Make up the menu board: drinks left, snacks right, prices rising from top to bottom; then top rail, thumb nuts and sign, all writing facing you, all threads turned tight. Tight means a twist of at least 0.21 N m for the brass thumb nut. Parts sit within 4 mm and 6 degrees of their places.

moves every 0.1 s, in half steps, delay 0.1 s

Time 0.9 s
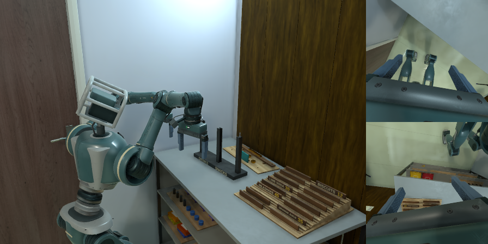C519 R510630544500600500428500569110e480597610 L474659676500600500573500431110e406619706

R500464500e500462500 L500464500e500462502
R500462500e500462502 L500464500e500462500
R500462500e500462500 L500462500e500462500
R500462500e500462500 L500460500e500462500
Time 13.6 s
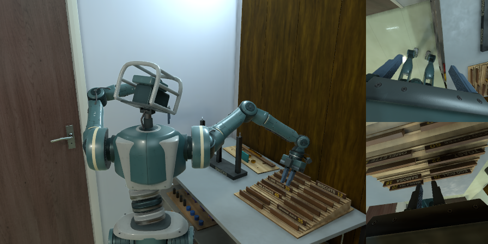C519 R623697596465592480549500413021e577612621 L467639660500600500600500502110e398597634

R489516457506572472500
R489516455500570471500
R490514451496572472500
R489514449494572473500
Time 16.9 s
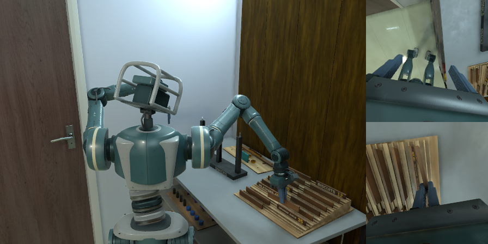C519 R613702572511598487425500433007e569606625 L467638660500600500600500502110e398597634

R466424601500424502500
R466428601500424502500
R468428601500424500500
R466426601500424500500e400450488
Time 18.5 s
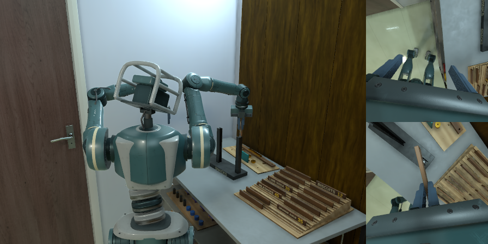C519 R578649665502599517600498495007e511578621 L467639660500600500600500502110e398597634

R444510616502426502500
R448516607502434502500
R455524591502448502500e519548543
R470534561502470502500e506548538
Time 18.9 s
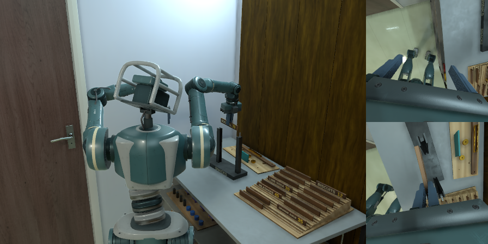C519 R566651690493599515588499547007e517584627 L467639660500600500600500502110e398597634

R481538535500490500500e501532524
R493522516e500514510
R499508504
hold
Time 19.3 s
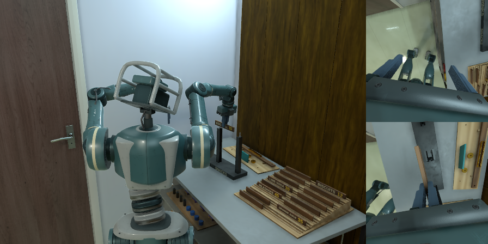C519 R562657697492599515584499555007e518591633 L467638660500600500600500502110e398597634

hold
R516506497496500499500
R531510492493500495500
R535514491491502494500
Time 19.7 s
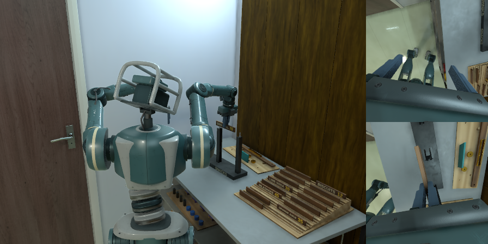C519 R565658696493599513584499555007e519592634 L467639660500600500600500502110e398597634

R529512494493502493500
R518516496
R506520499
R498516502
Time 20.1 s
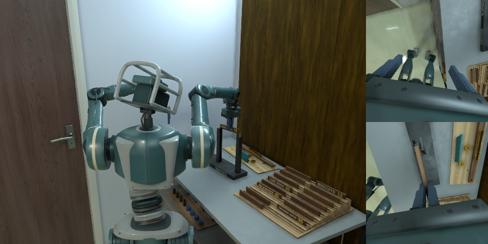C519 R570661695496600509584499554007e521595636 L467639660500600500600500502110e398597634

R495508507503500504500
R497510505509500506500
R500520500512500508500e498498498
R500540500509500504500e492516510
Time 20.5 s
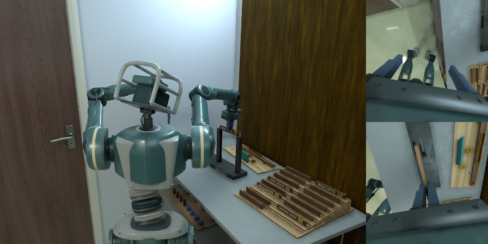C519 R569664696493599513584499554007e522595636 L467638660500600500600500502110e398597634

R502560500
R502582498500500500500
R502598498e497552525
R500602500e497562527
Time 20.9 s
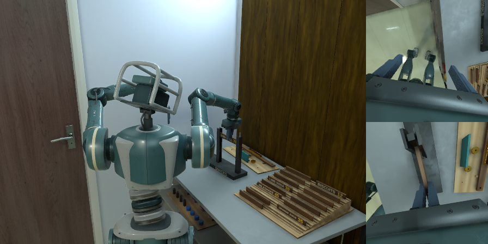C519 R569679696491598515584499554007e521600639 L467638660500600500600500502110e398597634

R500600502e502558522
R500600500e501566522
R500600500e502570520
R500594500e507564515
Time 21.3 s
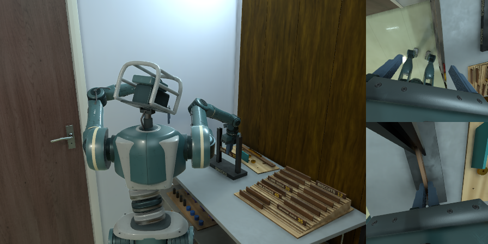C519 R569702696492598515584499554007e521614644 L467638660500600500600500502110e398597634

R500582500e502566512
R500556500
R500534500
R500514500
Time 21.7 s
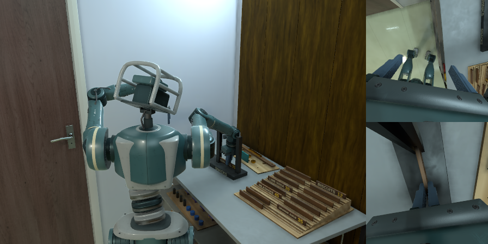C519 R569718696491598515584499554007e522628647 L467639660500600500600500502110e398597634

hold
R500500500
hold
R500500500500500500514
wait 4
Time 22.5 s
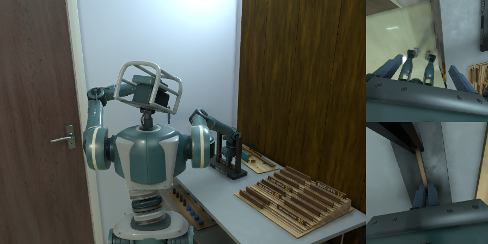C519 R569719696492598515584499554008e522629647 L467639660500600500600500502110e398597634

hold
R500496500
R500474500
R500446500
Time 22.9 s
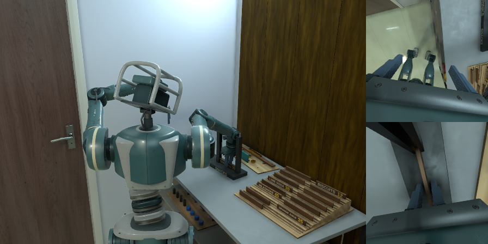C519 R569718696491598515584499554021e522629647 L467639660500600500600500502110e398597634

R500414500
R498390500
R500376500
R500370500
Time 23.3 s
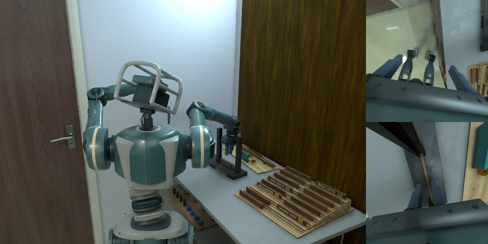C519 R569693696492598516584498554021e518614644 L467639660500600500600500502110e398597634

R500370500
R502372498
R507376494
R520384486
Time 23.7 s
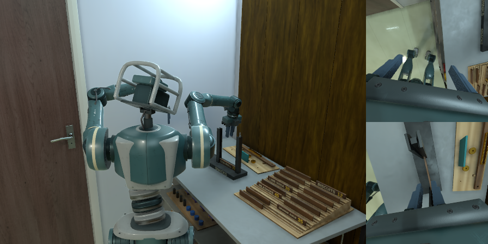C519 R570668695492598515584499554021e516605640 L467639660500600500600500502110e398597634

R555422458
R586468433
R603492424
R604498421500502500500
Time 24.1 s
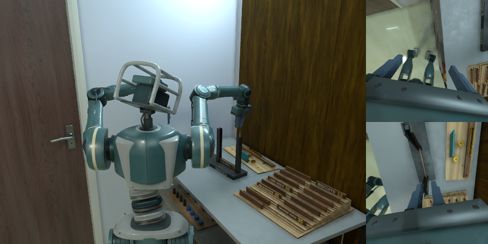C519 R583654684492598515584499554021e523596636 L467639660500600500600500502110e398597634

R606500419
R604502421e579490480
R604514430500500498500e583498479
R605532435501502496500
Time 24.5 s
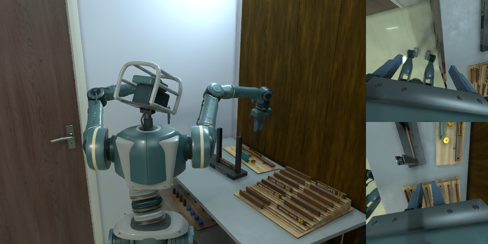C519 R607654666492598515585499553021e539593633 L467639660500600500600500502110e398597634

R604554450503502493500
R600572461503502493500
R598586470504500491500
R593588475506500491500
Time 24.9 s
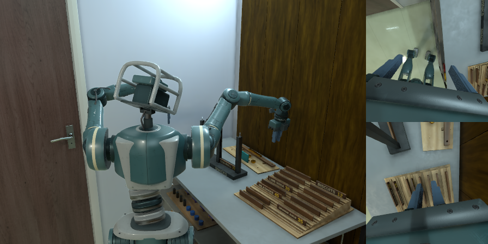C519 R629668656496598517585495552021e557599629 L467639660500600500600500502110e398597634

R593590475506502491500
R591590477506502491500
R582592481504502491500
R569590486505502493500
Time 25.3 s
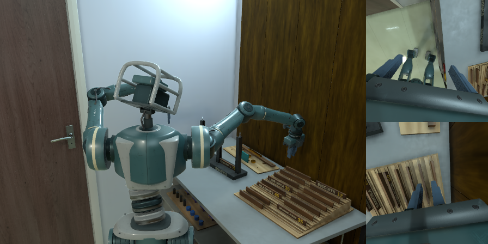C519 R649688650502598521585487552021e575614624 L467639660500600500600500502110e398597634

R542572495503500495500
R519554502
R505528505
hold
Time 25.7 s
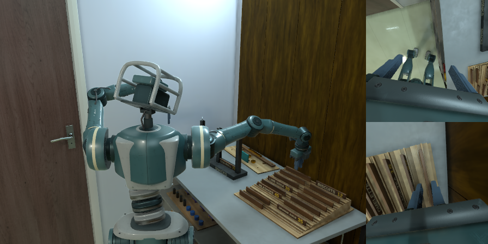C519 R657702648505597522584485551021e584630617 L467639660500600500600500502110e398597634

R500500502502500500500
hold
R500504502
R500520502502500498500
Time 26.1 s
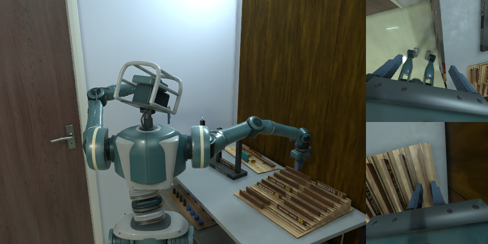C519 R658702649505597523584484551021e585631617 L467639660500600500600500502110e398597634

R505536503
R505540503
R506536501500500498479
R502520502
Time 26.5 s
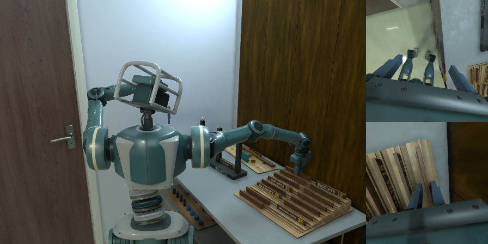C519 R659711649506597523584482551016e586637615 L467639660500600500600500502110e398597634

hold
R500498502502500500500
R503496504
R498478500500500500500
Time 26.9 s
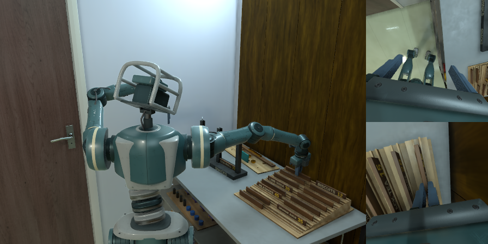C519 R658711649506597523584482551007e586637615 L467639660500600500600500502110e398597634

R487456495498500502500
R463440479494500511500
R441434469490504518500
R430422478490522518500
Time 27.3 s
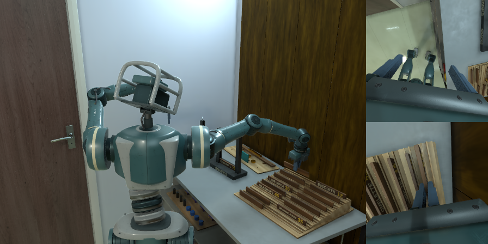C519 R653701646501598520585489551007e583628619 L467639660500600500600500502110e398597634

R427410493491544516500
R431408512496564511500
R441410529499580504500
R446410536498586500500
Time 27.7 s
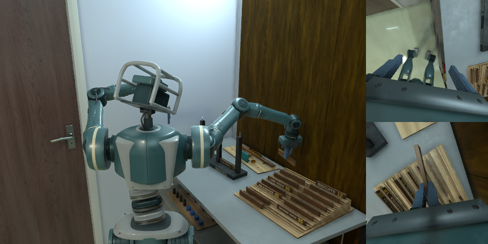C519 R636680647500598518600499507007e564607629 L467639660500600500600500502110e398597634

R445410538498588500500
R446412536500586502500
R446412536500588502500
R444420536498586500500
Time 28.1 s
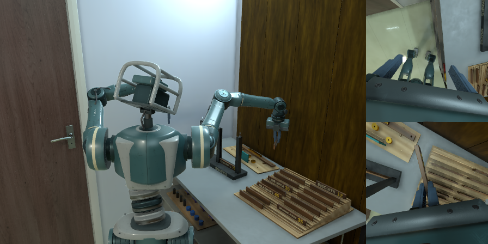C519 R626662654509598515587499450007e548601635 L467639660500600500600500502110e398597634

R441432541498586500500
R435456550500586500500
R427478560500588500500
R420494568500588500500
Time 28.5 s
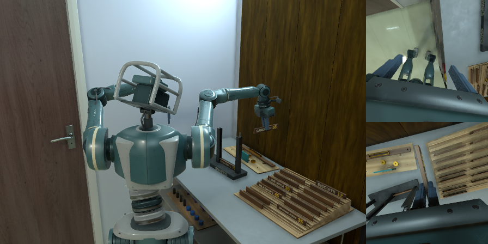C519 R612649664517598506538499408007e532602639 L467638660500600500600500502110e398597634

R418502570500588502500
R418504568502586502500
R416506568502588500500
R415504571500588500500
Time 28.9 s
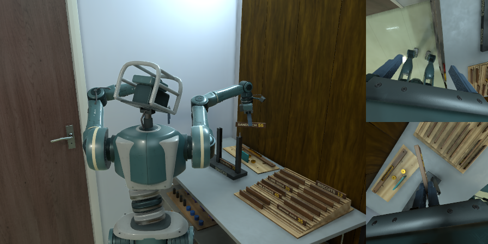C519 R591649682517598493464500407007e521612643 L467638660500600500600500502110e398597634

R418506570500586500500
R427518562500578502500
R441530551502564502500
R467542529502538500500
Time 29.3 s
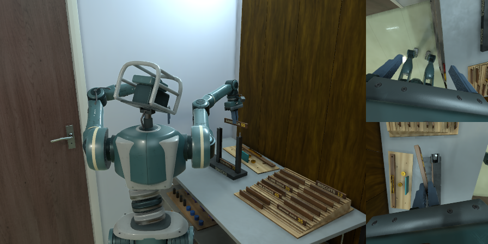C519 R576652695512598486423500436007e524615644 L467639660500600500600500502110e398597634

R488544511
R498526500
R500508500
hold
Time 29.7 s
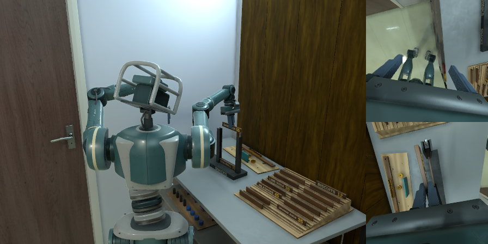C519 R573659697511598485416501445007e524619645 L467639660500600500600500502110e398597634

hold
R493500497505502503500
R484500493509502506500
R480500492510502508500
R482502493509502506500
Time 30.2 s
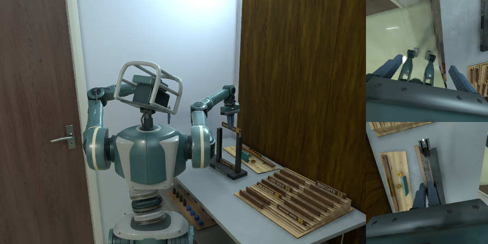C519 R572659696508599489416501446007e520619645 L467639660500600500600500502110e398597634

R491512496
R497518496
R502516498498500498500
R503508495495500497500
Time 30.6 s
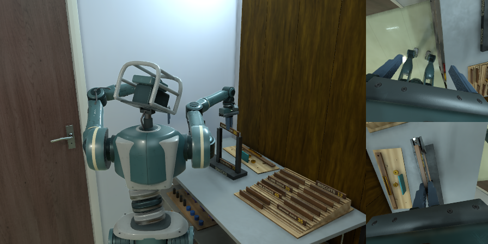C519 R569661695505600493415501447007e516619645 L467639660500600500600500502110e398597634

R503510495491500494500
R502518500488500492500
R500536500
R500552502498500498500
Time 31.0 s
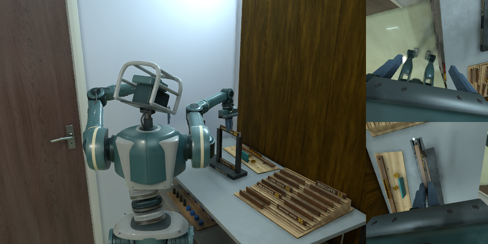C519 R570665695510599486416501446007e516623646 L467639660500600500600500502110e398597634

R500572502
R500586502
R500592500
R500594500
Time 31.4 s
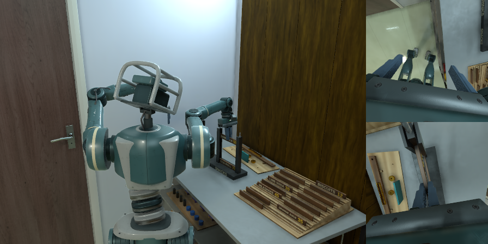C519 R570682695510598485416501446007e514632646 L467639660500600500600500502110e398597634

R500594502
R500590502
R500580500
R500566500
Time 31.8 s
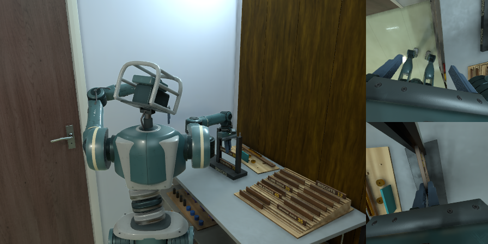C519 R569700696510598485416501446007e515640646 L467638660500600500600500502110e398597634

R500544500
R500528500
R500514500
hold
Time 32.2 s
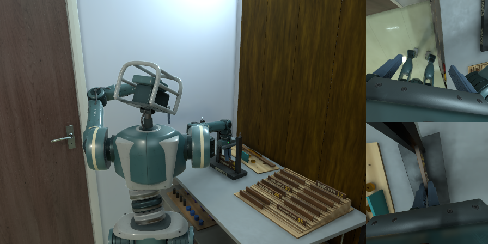C519 R570711696510598486416501446007e517646646 L467639660500600500600500502110e398597634

hold
R500500500500500500514
hold
hold
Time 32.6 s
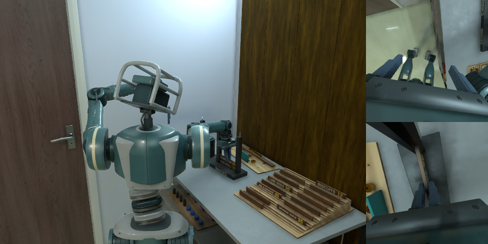C519 R570711696510598486416501446014e517646646 L467639660500600500600500502110e398597634

hold
R500486500
R500460502
R500428502e493454504
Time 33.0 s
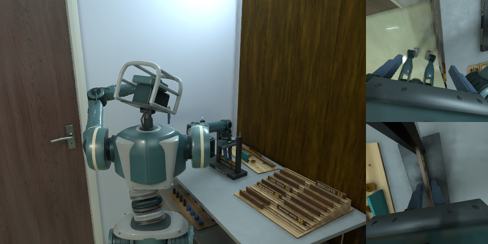C519 R570709696510598486416501446021e516645646 L467639660500600500600500502110e398597634

R500398498e488438502
R500378498e492436500
R500368500
R500368500
